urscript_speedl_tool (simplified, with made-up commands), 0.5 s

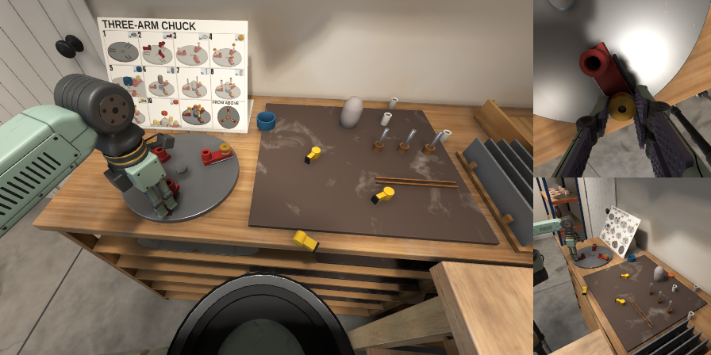R -236 428 277, -1 100 -1, 84 0 -55, 28. Camera 1337, 0 78 63, 100 0 0

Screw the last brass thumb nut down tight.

speedl(in_tool([0.000, 0.002, 0.000, 0.00, 0.01, 2.06]), a=5)
rq_move(214)
